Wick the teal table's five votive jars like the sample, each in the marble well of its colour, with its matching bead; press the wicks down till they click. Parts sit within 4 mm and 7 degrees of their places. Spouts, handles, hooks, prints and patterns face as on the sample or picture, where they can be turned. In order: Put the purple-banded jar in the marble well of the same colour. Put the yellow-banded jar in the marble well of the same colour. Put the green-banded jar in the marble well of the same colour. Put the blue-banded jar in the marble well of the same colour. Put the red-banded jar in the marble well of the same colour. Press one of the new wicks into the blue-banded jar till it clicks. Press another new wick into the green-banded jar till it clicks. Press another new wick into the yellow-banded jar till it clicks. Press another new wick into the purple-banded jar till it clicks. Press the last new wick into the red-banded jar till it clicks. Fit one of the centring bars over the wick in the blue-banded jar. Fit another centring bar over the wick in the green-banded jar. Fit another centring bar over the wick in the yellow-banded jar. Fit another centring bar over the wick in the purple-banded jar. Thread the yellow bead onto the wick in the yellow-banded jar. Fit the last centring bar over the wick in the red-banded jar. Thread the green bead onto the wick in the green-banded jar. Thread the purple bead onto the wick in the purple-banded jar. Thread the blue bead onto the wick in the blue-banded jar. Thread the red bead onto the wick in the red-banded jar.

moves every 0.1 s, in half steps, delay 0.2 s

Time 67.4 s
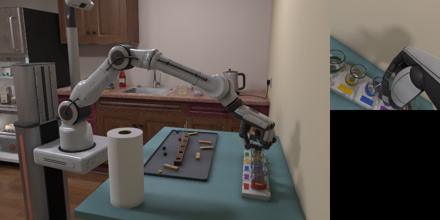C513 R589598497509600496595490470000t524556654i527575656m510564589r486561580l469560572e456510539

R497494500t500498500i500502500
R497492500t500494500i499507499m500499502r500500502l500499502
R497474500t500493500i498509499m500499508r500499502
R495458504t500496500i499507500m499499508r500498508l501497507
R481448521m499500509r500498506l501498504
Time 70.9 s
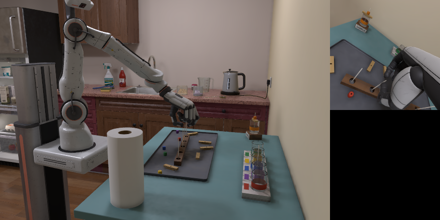C513 R525599580509600498595491471004t524548654i526586656m509562605r486557594l469556584e402482563

Rt500502501i500495500
Rt500503500i500495500
Rt500504500i501495500
Rt500504500i501495500m500500501
R499496498t500504500
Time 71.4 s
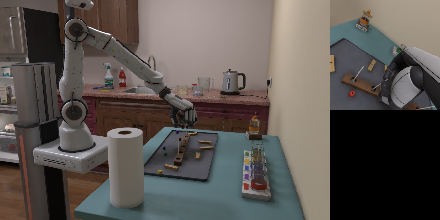C513 R525600580509600498595491471000t524553655i526579657m509562605r486557594l469556584e402482563

R499476498t500501498i500498498
R503456495t501505496i501494495m500500496r500500496l501500497
R527450482t502510494i502490493l501501496
R554456465i502490494m500500495r500500496
R583464449i502491495m500500495r500500496l501501496
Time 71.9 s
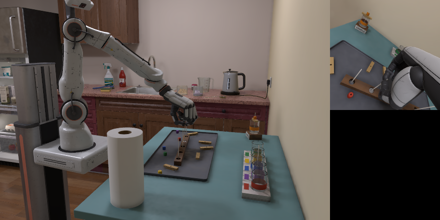C513 R525595580509600498595490471000t524556654i527576656m509562604r486557593l470556583e400482562

R596470440t502510496r500500496
R602474435m500500496r500501496l501501497
R604474434i501490495m500500496r500501496l500501497
R605472433
R604472434m500500496r499501496l500501497
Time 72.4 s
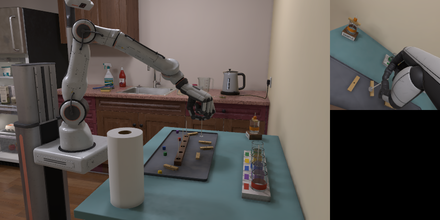C513 R550586565508600498596492472000t525557654i528575656m509562596r486558585l470557577e418485563

R602472435
R605474433t502510495m500501497r499501497l500501498
R604476434
R604478434m500502498r500502498
R598490439
